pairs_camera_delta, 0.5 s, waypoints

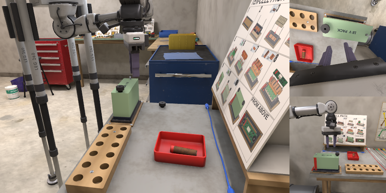R -32 -81 649, 3 93 37, -22 -35 91, 36. Camera 327, -3 -93 -37

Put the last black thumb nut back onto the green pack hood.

position x=+64 y=+4 z=+56 rotation rx=-1.7 ry=-55.0 rz=-21.9
